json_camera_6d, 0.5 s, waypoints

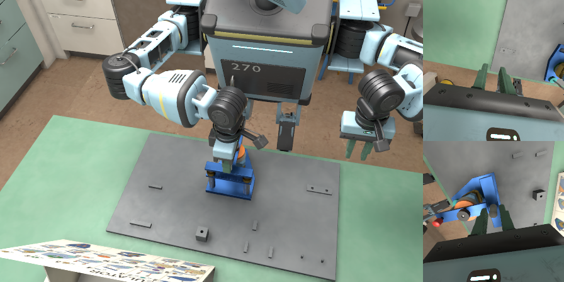R 44 58 984, 4 63 77, -25 75 -61, 26. L 361 32 939, 5 65 76, -97 -15 19, 26. Base. Camera 1843, -5 -64 -77
{"right": {"position": [0.044, 0.058, 0.984], "rotation": [0.966, 0.169, -0.194, -0.253, 0.754, -0.606], "gripper": 0.026}, "left": {"position": [0.361, 0.032, 0.939], "rotation": [-0.236, 0.749, -0.619, -0.971, -0.150, 0.189], "gripper": 0.026}, "base": [0.000, 0.000, 0.000]}

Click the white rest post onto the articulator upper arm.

{"right": {"position": [0.044, 0.052, 0.976], "rotation": [0.966, 0.169, -0.193, -0.253, 0.754, -0.606], "gripper": 0.026}, "left": {"position": [0.361, 0.031, 0.939], "rotation": [-0.236, 0.749, -0.619, -0.971, -0.150, 0.189], "gripper": 0.025}, "base": [0.000, 0.000, 0.000]}
